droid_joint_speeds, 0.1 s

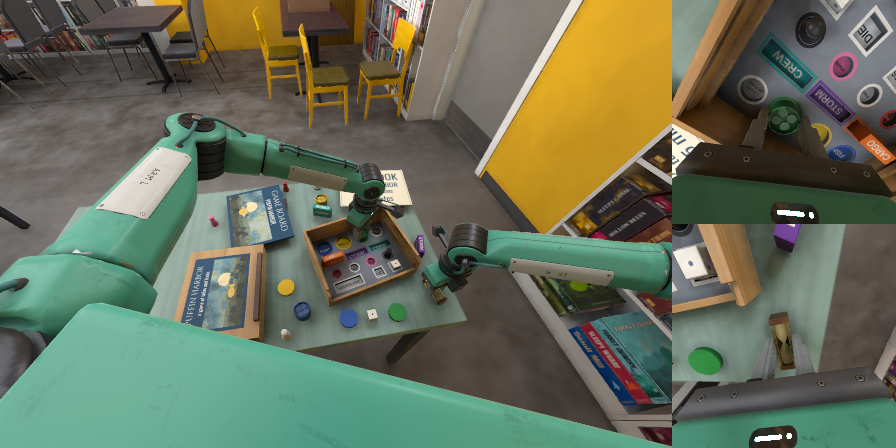R joints 80 45 -110 118 -110 70 -136, 457 -189 24, 0 0 -100, 55 -84 0, 22. L joints 85 18 -110 87 86 -68 -45, 591 36 37, 0 0 -100, -90 43 0, 40. Torso joints 663. Base. Camera 130 15 647, 61 14 -78, 22 -98 0

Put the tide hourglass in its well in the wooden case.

[0.11, -0.01, 0.11, 0.12, 0.16, 0.15, 0.22, 0.82, 0.00, 0.00, 0.00, 0.00, 0.00, 0.00, 0.00, 0.50, -0.001, 0.000, 0.000, 0.00]
